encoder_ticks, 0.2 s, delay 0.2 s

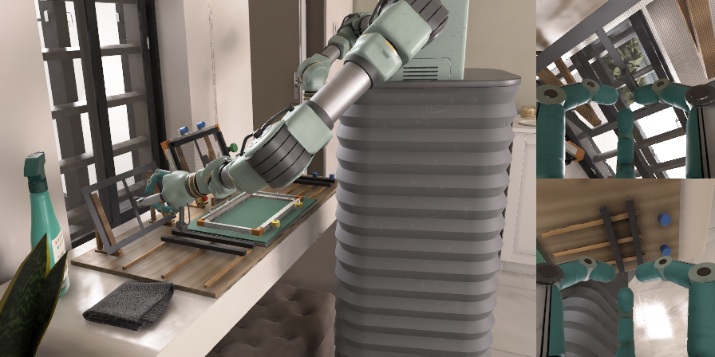R joints 90 75 -124 134 -137 77 10, 294 -350 137, 0 0 -100, -84 -55 0, 24, tips 0 -20 133, 17 10 133, -17 10 132. L joints 45 36 -81 89 -16 -45 16, 646 144 117, 91 -25 -33, 26 96 0, 19, tips 0 18 133, 15 -9 133, -15 -9 132. Torso joints 494. Base. Camera 114 1224 504, 20 -94 -28, -98 -20 -3
3067,2896,633,3568,484,2929,2159,24,0,-20,133,17,10,133,-17,10,132,2558,2455,1127,3063,1863,1533,2234,19,0,18,133,15,-9,133,-15,-9,132,494,0,0,2048

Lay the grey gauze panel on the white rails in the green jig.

3067,2896,633,3568,484,2929,2159,24,0,-20,133,18,10,133,-17,9,132,2559,2447,1128,3050,1870,1529,2232,21,0,19,133,16,-9,133,-16,-10,132,494,0,0,2048
